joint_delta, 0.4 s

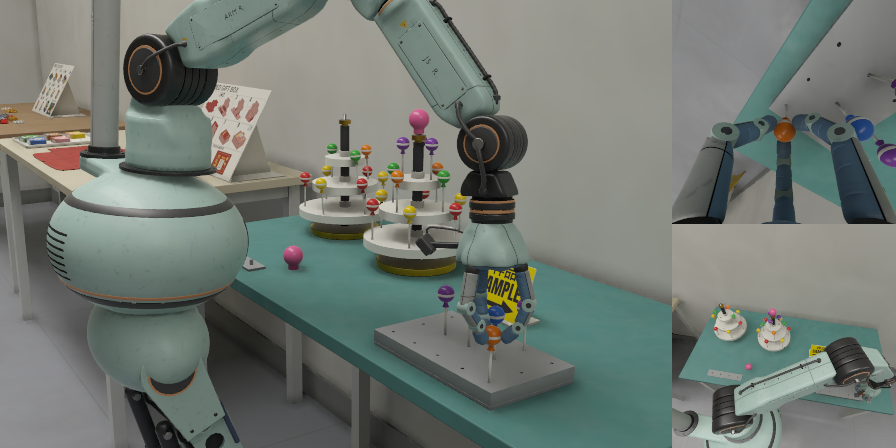R joints 67 56 81 -1 36 -72, 204 -574 98, -5 -11 -99, 99 12 -7, 22, tips 0 -18 146, 17 10 147, -17 10 146. Torso joints 313. Base. Camera -503 -1315 499, 51 82 -24, 85 -53 0

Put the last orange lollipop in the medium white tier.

R500498501500502500485t500509496i488493494m512494495
